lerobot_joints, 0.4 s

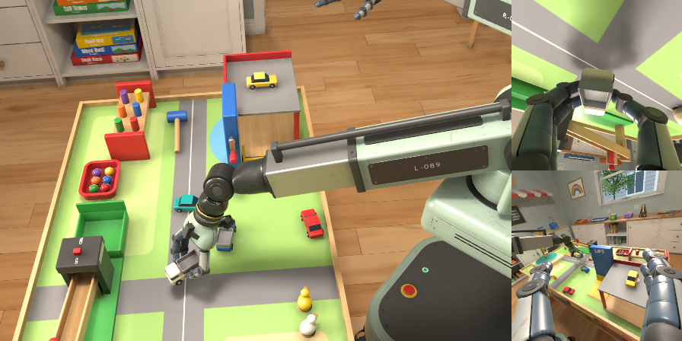R joints 14 87 95 83 -91 5, 602 -61 1015, 22 97 -13, 96 -24 -13, 126, tips 0 -75 146, 12 74 147, -12 74 147. L joints 37 74 138 -15 -53 -45, 523 586 699, 18 39 -90, -96 28 -7, 33, tips 0 26 145, 12 -26 146, -12 -24 146. Torso joints 563. Camera -73 957 1681, 49 -50 -71, -74 -67 -4
{"right_j1.pos": 14.4, "right_j2.pos": 87.1, "right_j3.pos": 95.4, "right_j4.pos": 82.7, "right_j5.pos": -91.3, "right_j6.pos": 4.6, "right_grip.pos": 100, "right_thumb_x.pos": 0.0, "right_thumb_y.pos": -74.9, "right_thumb_z.pos": 145.6, "right_index_x.pos": 11.5, "right_index_y.pos": 73.6, "right_index_z.pos": 146.8, "right_middle_x.pos": -11.5, "right_middle_y.pos": 73.6, "right_middle_z.pos": 146.7, "left_j1.pos": 36.7, "left_j2.pos": 74.1, "left_j3.pos": 137.8, "left_j4.pos": -15.1, "left_j5.pos": -52.6, "left_j6.pos": -45.0, "left_grip.pos": 26, "left_thumb_x.pos": 0.0, "left_thumb_y.pos": 25.6, "left_thumb_z.pos": 144.9, "left_index_x.pos": 11.5, "left_index_y.pos": -25.5, "left_index_z.pos": 146.2, "left_middle_x.pos": -11.5, "left_middle_y.pos": -24.0, "left_middle_z.pos": 145.8, "t1.pos": 562.7}

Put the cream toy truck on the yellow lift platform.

{"right_j1.pos": 14.4, "right_j2.pos": 87.1, "right_j3.pos": 95.4, "right_j4.pos": 82.7, "right_j5.pos": -91.3, "right_j6.pos": 4.6, "right_grip.pos": 100, "right_thumb_x.pos": 0.0, "right_thumb_y.pos": -74.9, "right_thumb_z.pos": 145.6, "right_index_x.pos": 11.5, "right_index_y.pos": 73.6, "right_index_z.pos": 146.8, "right_middle_x.pos": -11.5, "right_middle_y.pos": 73.6, "right_middle_z.pos": 146.8, "left_j1.pos": 28.7, "left_j2.pos": 73.0, "left_j3.pos": 56.6, "left_j4.pos": -16.7, "left_j5.pos": -52.2, "left_j6.pos": -41.1, "left_grip.pos": 14, "left_thumb_x.pos": 0.0, "left_thumb_y.pos": 6.7, "left_thumb_z.pos": 138.5, "left_index_x.pos": 11.5, "left_index_y.pos": -9.5, "left_index_z.pos": 141.5, "left_middle_x.pos": -11.5, "left_middle_y.pos": -9.7, "left_middle_z.pos": 141.5, "t1.pos": 562.7}
